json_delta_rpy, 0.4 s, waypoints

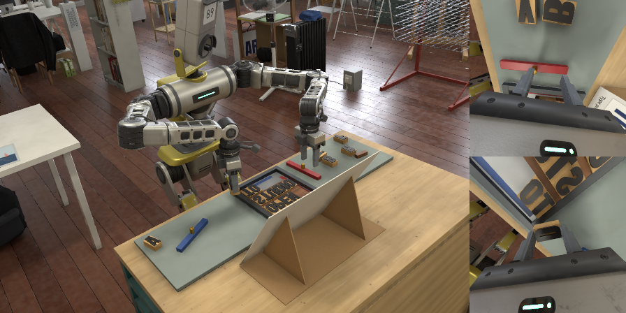R 394 -111 85, 0 0 -100, 90 -44 0, 50. L 460 182 77, 0 0 -100, 100 -9 0, 53. Base. Camera 1405 -774 904, -71 48 -51, 60 79 -10

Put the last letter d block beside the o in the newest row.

{"right": {"position": {"x": 12.2, "y": 98.1, "z": -4.7}, "rotation": {"roll": 0.2, "pitch": -0.4, "yaw": 24.0}, "grip": 0.38}, "left": {"position": {"x": 27.2, "y": 126.1, "z": -0.1}, "rotation": {"roll": 0.4, "pitch": 0.1, "yaw": -3.1}}, "base": {"forward": 0.2, "left": 0.0, "turn_left": 0.0}}
